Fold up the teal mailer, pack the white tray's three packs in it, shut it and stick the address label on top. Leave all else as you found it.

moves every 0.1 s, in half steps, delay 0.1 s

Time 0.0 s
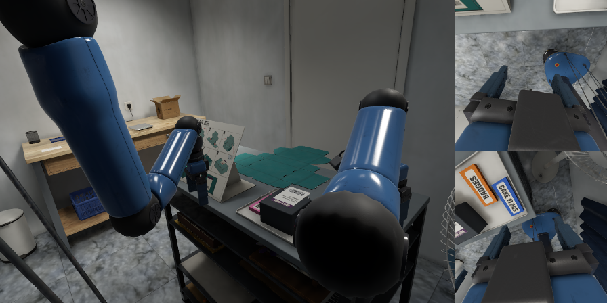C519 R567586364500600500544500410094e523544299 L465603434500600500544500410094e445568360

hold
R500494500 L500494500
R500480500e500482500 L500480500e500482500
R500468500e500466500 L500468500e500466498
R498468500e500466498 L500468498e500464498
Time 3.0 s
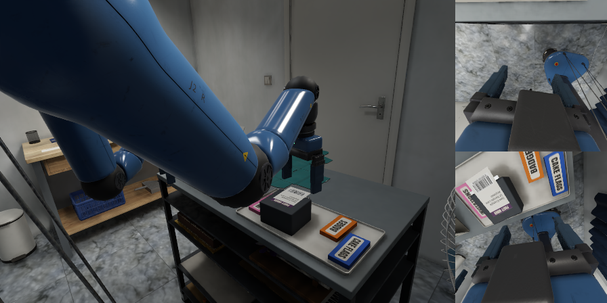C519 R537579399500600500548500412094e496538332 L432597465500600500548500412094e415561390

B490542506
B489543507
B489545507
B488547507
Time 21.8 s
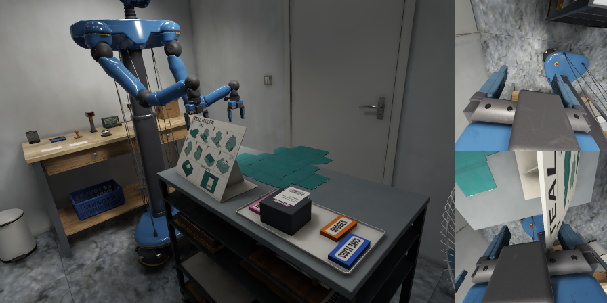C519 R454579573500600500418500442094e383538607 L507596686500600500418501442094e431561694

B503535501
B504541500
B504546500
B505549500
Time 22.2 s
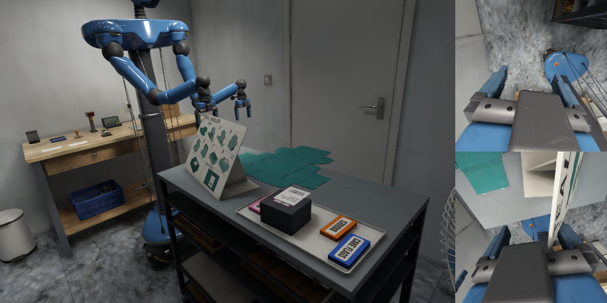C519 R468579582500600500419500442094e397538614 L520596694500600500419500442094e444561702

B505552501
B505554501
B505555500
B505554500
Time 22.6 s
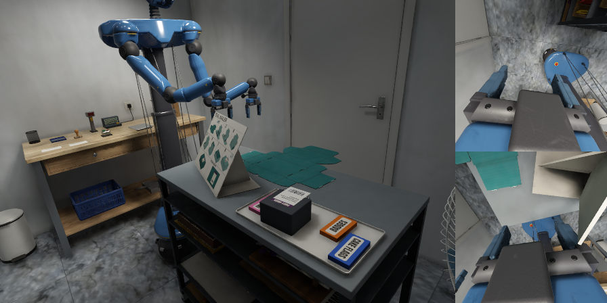C519 R488579594500600500419500442094e417538626 L540596706500600500419500442094e465561713

B504553501
B504551501
B504548500
B504543500
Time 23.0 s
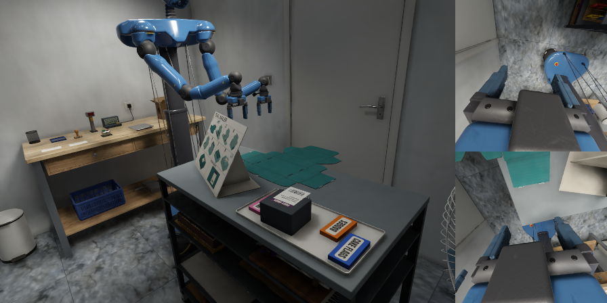C519 R509579606500600500419500441094e438538638 L562597719500600500419500442094e485561726

B504538500
B503532500
B502526500
B502519501
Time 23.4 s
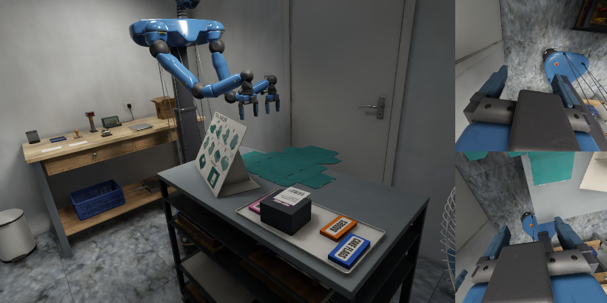C519 R524579615500600500419500441094e453538647 L577597728500600500419500442094e500561735

B501511501
B500504500
B500503496
B502507490
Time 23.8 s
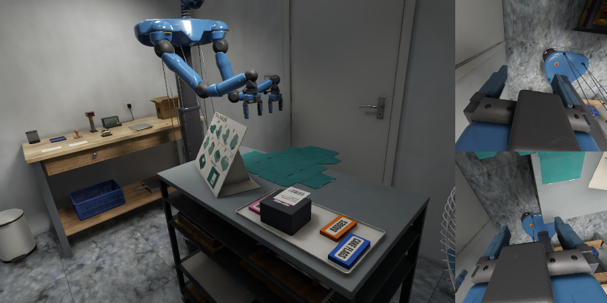C519 R530579619500600500419500441094e458538650 L582597731500600500419500442094e505561738

B503513484
B504519479
B505524473
B506529468
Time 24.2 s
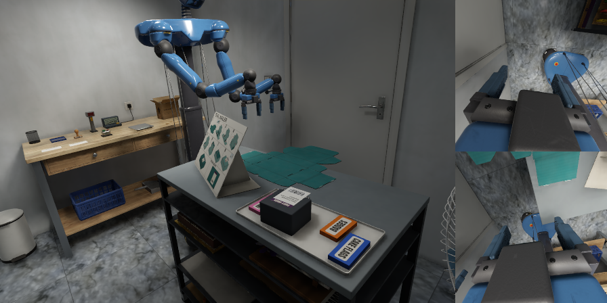C519 R528579615500600500416500445094e459538651 L585596725501600500416501445094e510561736

B507533462
B508537457
B509540451
B510543447
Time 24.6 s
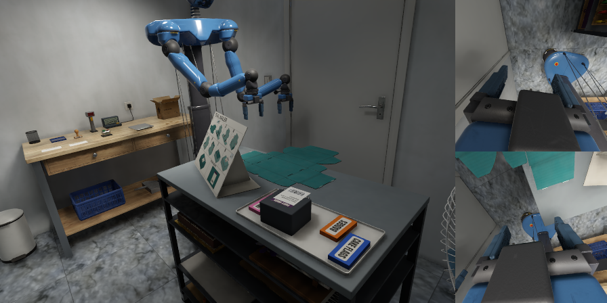C519 R529579611500600500411500455094e464538654 L599596714500600500411500455094e525561733

B511547444
B512551441
B513553437
B514555433
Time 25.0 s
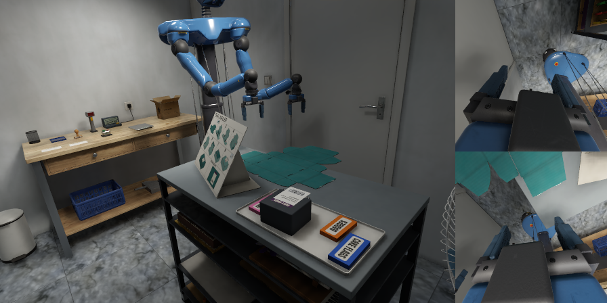C519 R528579604500600500404500471094e472538657 L614596693500600500404500471094e545561724

B514557431
B514559430
B515560428
B516560427
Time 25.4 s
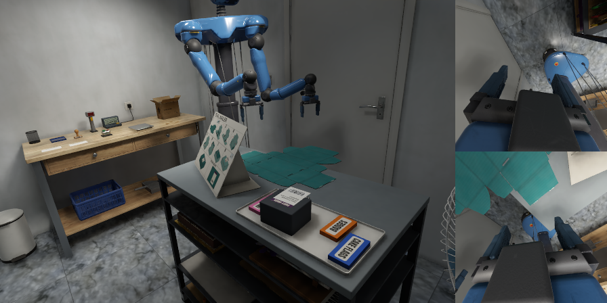C519 R525579595500600500400500492094e481538659 L628596664500600500400500492094e567561709

B515561427
B515561428
B515560428
B515559429
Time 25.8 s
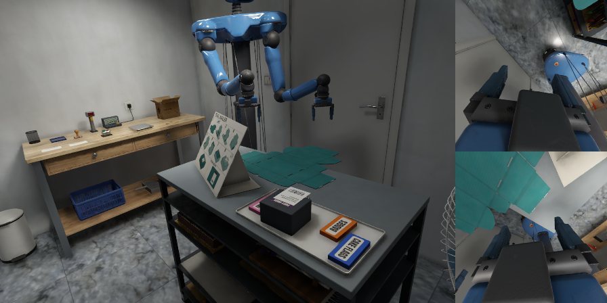C519 R521579586500600500401500515094e492538659 L637596630500600500401500515094e587561688

B514558431
B514556433
B513553436
B512551439
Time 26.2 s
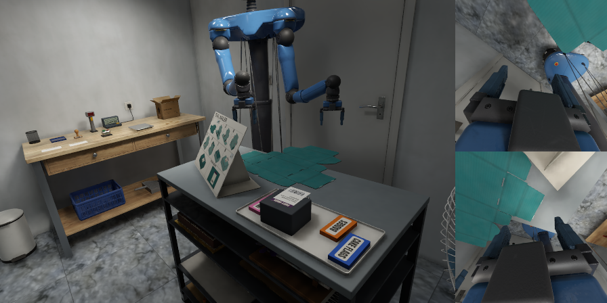C519 R514579579500600500407500536094e502538656 L637596597500600500407500536094e601561665

B511548443
B510545446
B509541451
B508537455
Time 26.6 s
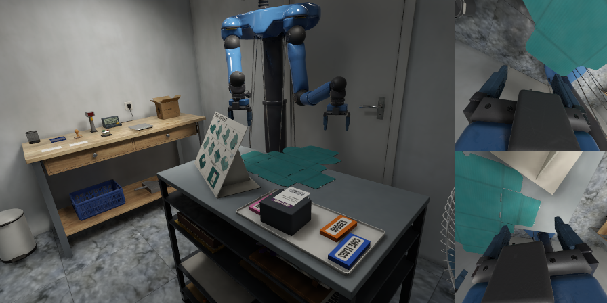C519 R508579575500600500415500552094e509538653 L632597570500600500415500552094e608561643

B507533461
B506528466
B505524472
B504519477
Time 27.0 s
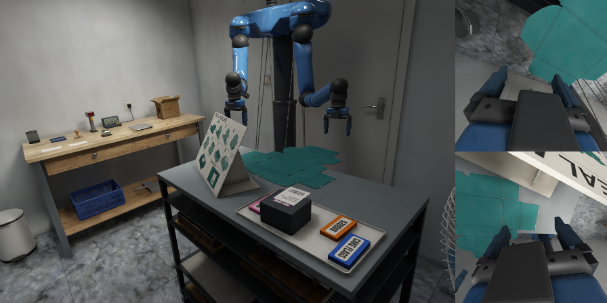C519 R503579572500600500422500562094e514538650 L625597552500600500422500562094e611561628

B503514483
B502509489
hold
B500501499
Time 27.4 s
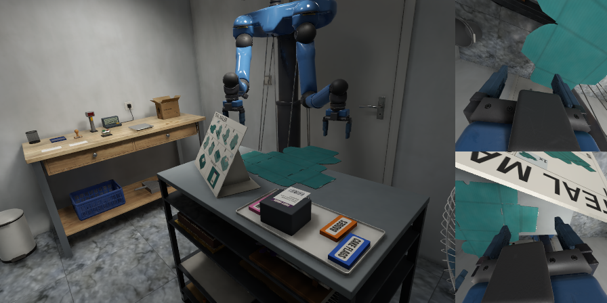C519 R500579571500600500425500566094e516538648 L621597545500600500425500566094e612561621

B500501499
B500503497
B500504496
B501505495
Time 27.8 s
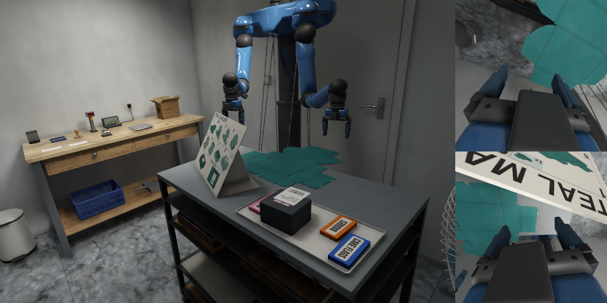C519 R500579572500600500426500567094e516538648 L621596544500600500426500567094e612561620

B501505494
B501506493
B501507492
B502508491
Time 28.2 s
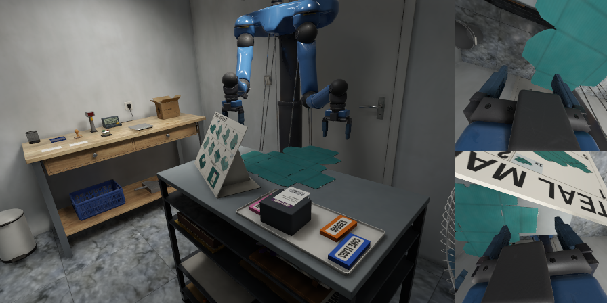C519 R499579571500600500427500568094e517538647 L620597542500600500427500568094e612561618

B502508490
B502508490
B502509489
B502510489
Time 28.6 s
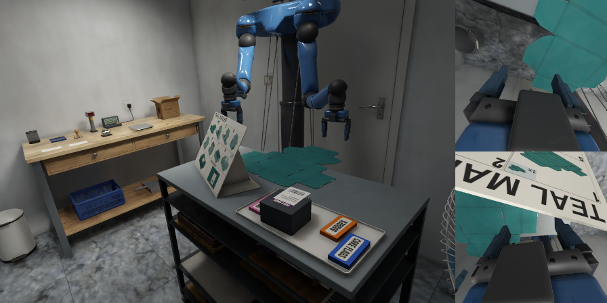C519 R498579571500600500429500570094e518538646 L617596538500600500429500571094e612561614

B502510488
B502510488
B502510488
B501510488
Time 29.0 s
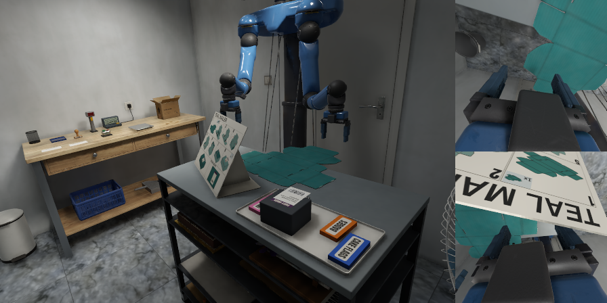C519 R496579570500600500432500573094e519538645 L614596533500600500432500573094e612561609

B502510488
B502510488
B502510488
B501509489
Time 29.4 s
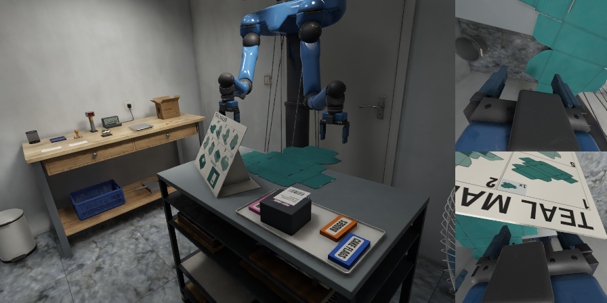C519 R495579570500600500434500575094e520538644 L611596528500600500434500576094e612561605

B502509490
B502509490
B502508491
B501507492
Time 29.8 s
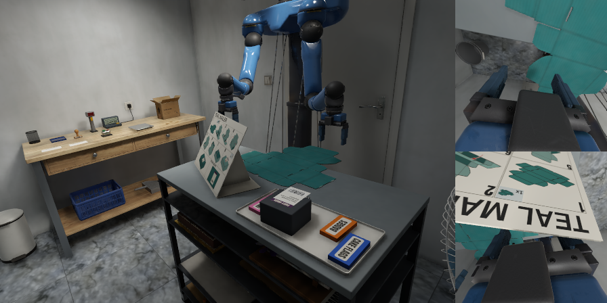C519 R493579570500600500437500578094e521538643 L609596524500600500437500578094e611561600

B501506493
B501505493
B501504494
B500504496
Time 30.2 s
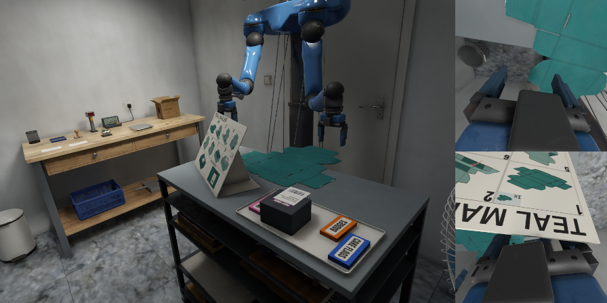C519 R492579569500600500439500579094e522538642 L606597521500600500439500579094e611561597

B500503497
hold
hold
hold
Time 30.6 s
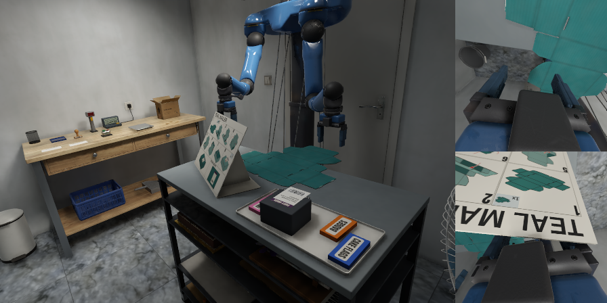C519 R492579570500600500439500580094e522538642 L606597520500600500440500580094e611561596

B500501499
B501502497
B501503496
B501504496
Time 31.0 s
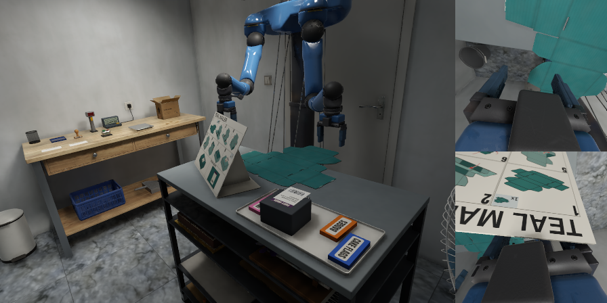C519 R492579570500600500440500580094e522538641 L605596520500600500440500580094e611561596

B500504496
B501504495
B501505495
B501505494
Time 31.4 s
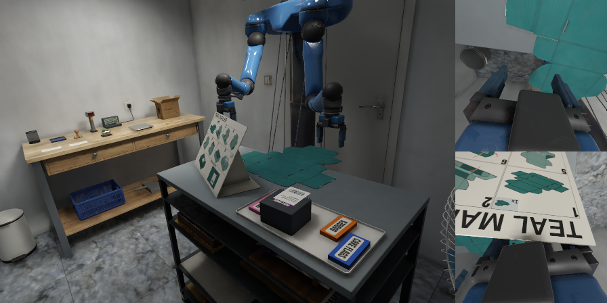C519 R491579569500600500441500581094e523538641 L604597518500600500441500581094e611561594

B501505494
B501505494
B501505495
B500504495
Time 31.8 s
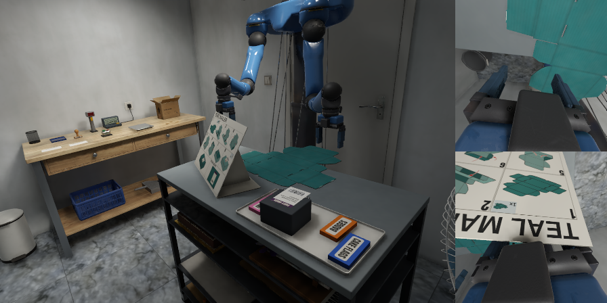C519 R490579569500600500442500582094e523538640 L602596516500600500443500582094e610561592

B500504495
B501503496
B501503497
B500502497
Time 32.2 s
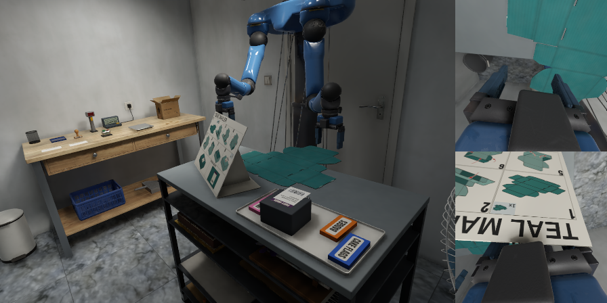C519 R490579569500600500444500583094e524538640 L601596514500600500444500583094e610561590

hold
hold
B501503499
B500508498
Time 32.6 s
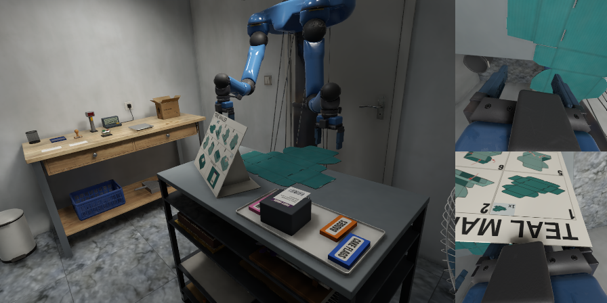C519 R490579569500600500444500583094e524538640 L600597513500600500444500583094e610561589

B500511498
hold
B500503500
hold
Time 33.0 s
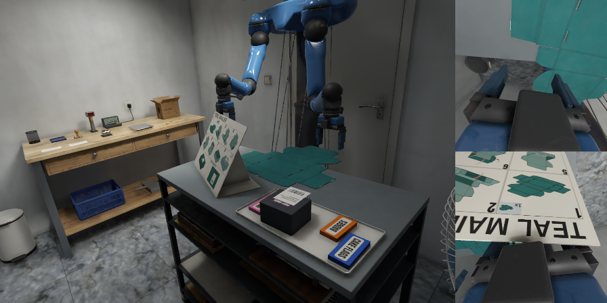C519 R491579567500600500444500583094e526538637 L601597510500600500445500583094e611561587

B500501500
B500501500
B500502499
B500503499
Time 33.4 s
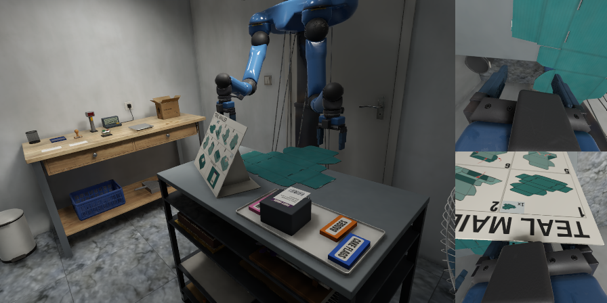C519 R491579567500600500444500583094e526538637 L602596511500600500445500583094e612561586

B500505500
B500505500
B500505499
B500505499
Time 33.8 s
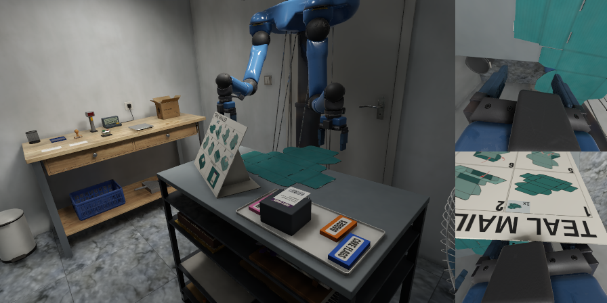C519 R492579565500600500444500583094e527538635 L603597509500600500445500583094e613561585

B500506499
B500507499
B500507499
B500508499
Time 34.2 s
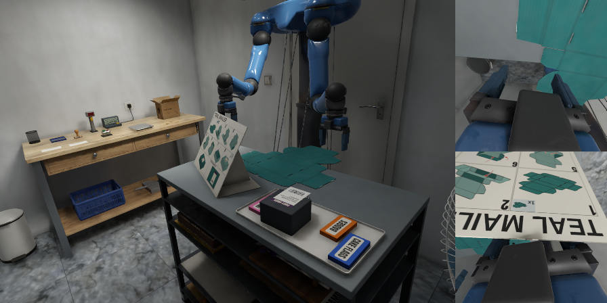C519 R493579564500600500445500583094e528538633 L603596507500600500445500583094e614561582

B500508499
B500509499
B500509499
B500509498
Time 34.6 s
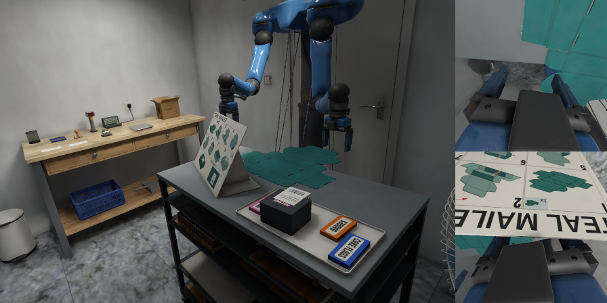C519 R495579561500600500445500584094e530538631 L605597503500600500445500584094e616561579

B500509498
B500509499
B499510499
B499510498
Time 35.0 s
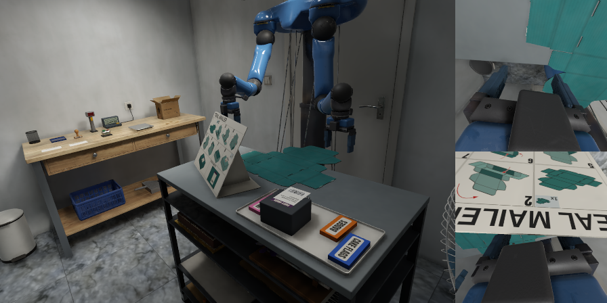C519 R497579558500600500445500584094e532538627 L606596501500600500446500584094e617561576

B500511498
B500511499
B500511499
B500510498
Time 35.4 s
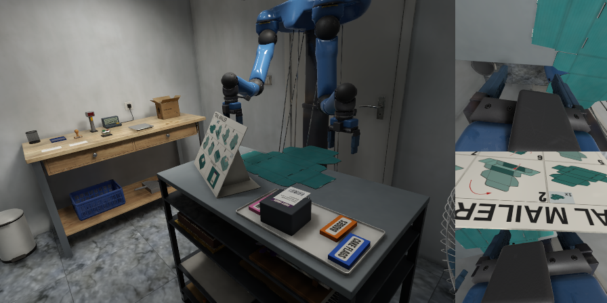C519 R499579555500600500446500584094e535538624 L609596496500600500446500584094e620561572

B500510498
B500511498
B500511498
B500511498
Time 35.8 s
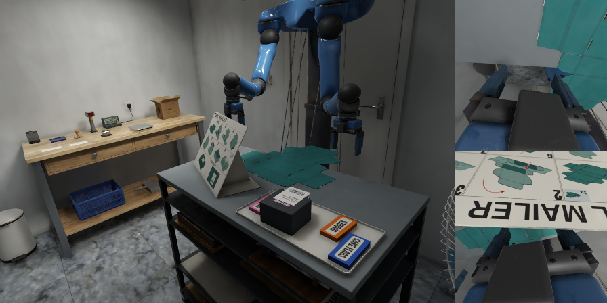C519 R501579551500600500446500584094e537538620 L610596492500600500446500584094e622561568

B500510499
B500510499
B500510499
B500510498
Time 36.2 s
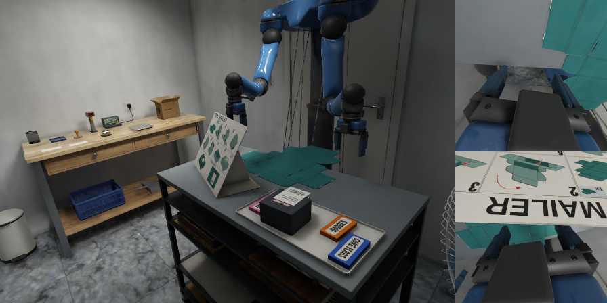C519 R503579548500600500447500585094e540538617 L612597488500600500447500585094e624561564

B500510498
B499510499
B499509499
B500509499
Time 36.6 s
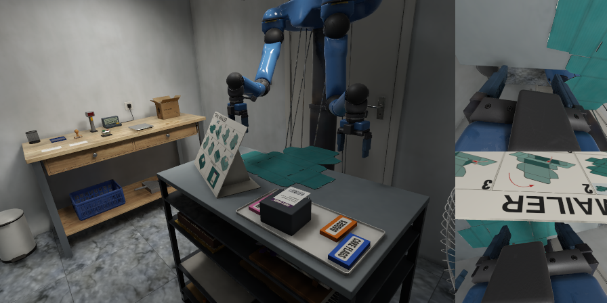C519 R505579545500600500447500585094e542538613 L614596485500600500447500585094e626561560

B500508498
B500508498
B500508499
B500507499
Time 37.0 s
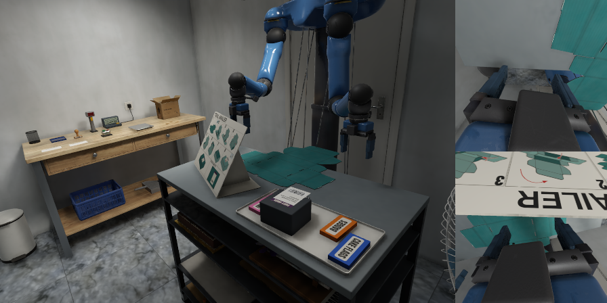C519 R507579542500600500447500585094e544538611 L615597482500600500448500585094e628561557

B500506499
B500506499
B500506500
B500505499
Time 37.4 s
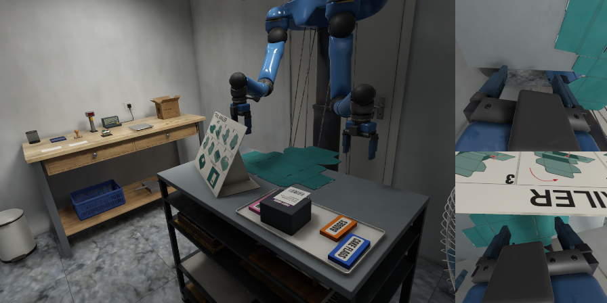C519 R508579540500600500448500585094e546538608 L616596479500600500448500585094e629561554

B500505499
B500504499
B500503500
B500503500
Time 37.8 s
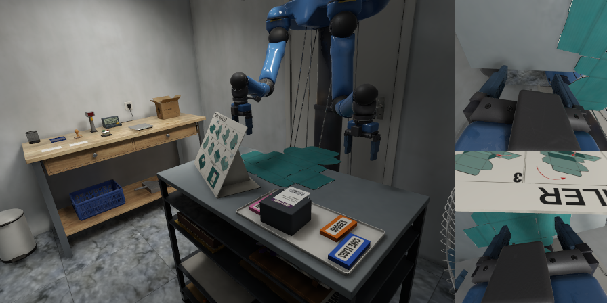C519 R509579538500600500448500585094e547538607 L617596477500600500448500585094e630561553

hold
B500502499
hold
hold
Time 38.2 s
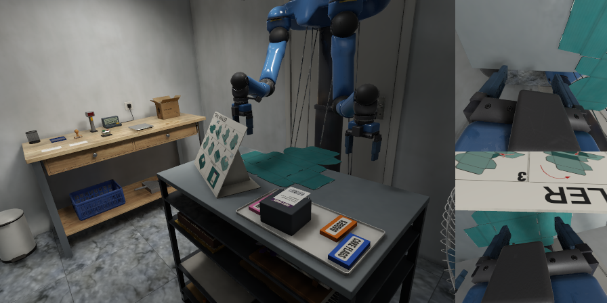C519 R510579537500600500448500585094e547538606 L618596476500600500448500586094e631561552

hold
B500501500
B500502500
B500503500
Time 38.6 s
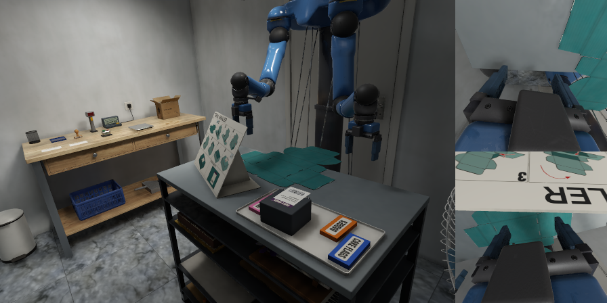C519 R510579537500600500448500585094e547538606 L618596476500600500448500586094e631561552

B500504500
B500505499
B500506499
B500506499
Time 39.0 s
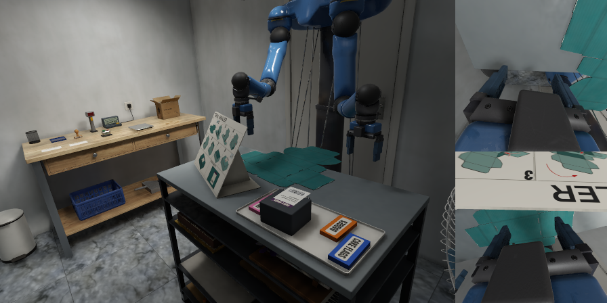C519 R511579536500600500448500585094e548538604 L618596475500600500448500586094e632561550

B500507499
B500507499
B500508499
B500508499
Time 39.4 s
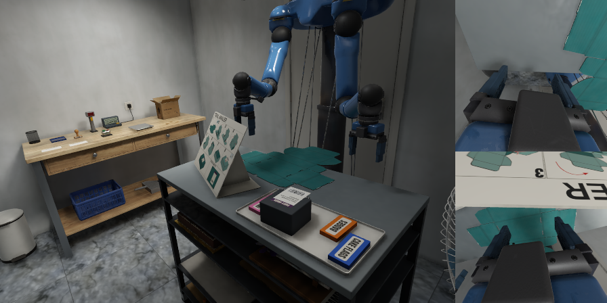C519 R512579534500600500448500586094e550538602 L620596472500600500449500586094e633561547

B500509498
B499509498
B499510499
B500510499
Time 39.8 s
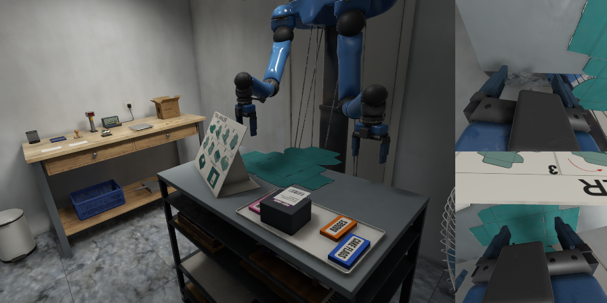C519 R513579531500600500449500586094e552538599 L621596469500600500449500586094e635561544

B500510498
B500510498
B500511499
B500511499
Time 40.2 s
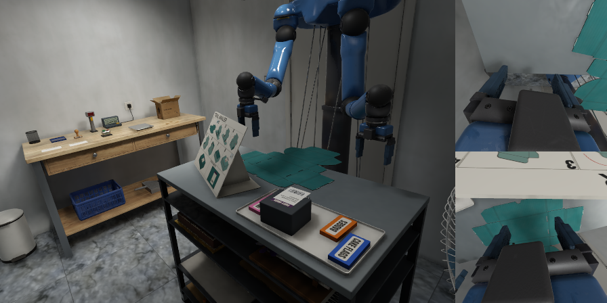C519 R516579527500600500449500586094e554538596 L623596465500600500449500586094e637561540

B500511498
B500510498
B500510498
B500510499
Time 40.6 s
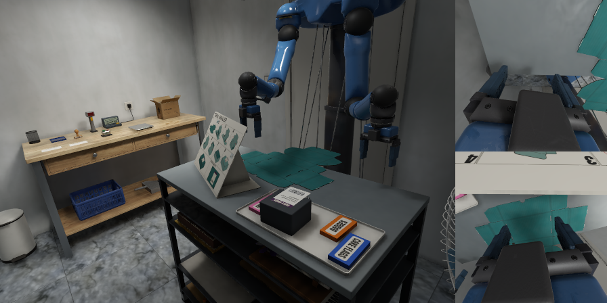C519 R518579524500600500450500586094e556538592 L625597461500600500450500587094e639561536

B500510499
B500509499
B500509498
B500509498
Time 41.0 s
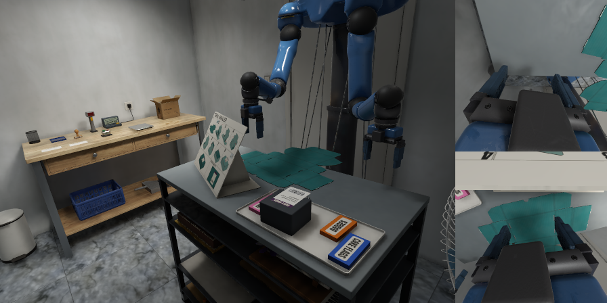C519 R520579520500600500450500587094e559538588 L626596457500600500450500587094e641561532

B500508499
B500507499
B499506499
B499506499
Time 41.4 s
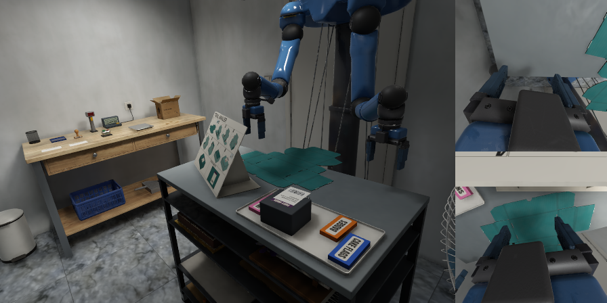C519 R521579518500600500450500587094e560538586 L627597454500600500451500587094e642561529

B500505500
B500504499
B500504499
hold
